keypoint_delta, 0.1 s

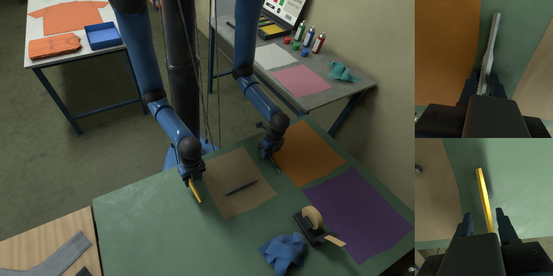R -47 792 414, 0 100 0, -88 0 -48, 45. L 293 834 574, 0 100 0, -90 0 -43, 26. Base. Camera 1007, 1 78 63, 100 -2 0

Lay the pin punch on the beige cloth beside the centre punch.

R500500500 L500500500524500511477500488 B500500500
